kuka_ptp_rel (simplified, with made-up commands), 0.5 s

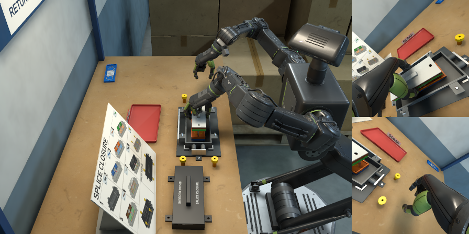R joints 114 69 -90 125 79 -83 56, 429 -264 108, -1 0 -100, 100 1 -1, 30, tips 15 16 125, 15 78 126, 6 43 74, -10 40 66, -22 39 59. L joints 125 18 -107 110 81 -74 93, 457 1 87, 0 0 -100, -100 0 0, 50, tips 15 -14 124, 23 -79 125, 6 -79 125, -10 -43 56, -22 -42 51. Torso joints 240. Base. Camera 490 1133 996, 4 -78 -63, -100 -3 -2

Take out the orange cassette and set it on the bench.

R: PTP_REL {A1 -0.17, A2 -4.27, A3 -0.17, A4 0.40, A5 -0.79, A6 -0.67, A7 4.66}
R: GRIP(37.6)
L: PTP_REL {A1 4.06, A2 17.97, A3 -2.31, A4 14.08, A5 -0.95, A6 0.01, A7 -4.34}
L: GRIP(35.4)
L: SET_middle({middle_x 0.3, middle_y 1.2, middle_z -0.2})
